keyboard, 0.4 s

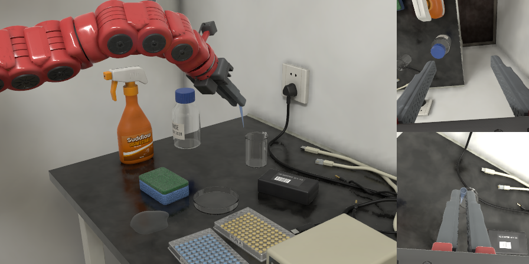R 71 344 1011, 49 70 52, 81 -16 -56, 9. L -136 139 1190, 0 100 0, -55 0 83, 80. Camera 501, -1 38 93, 100 4 0

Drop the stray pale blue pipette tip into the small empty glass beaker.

R> d31 f30 w2 i3 e2 j2 x2 L> d1 s1
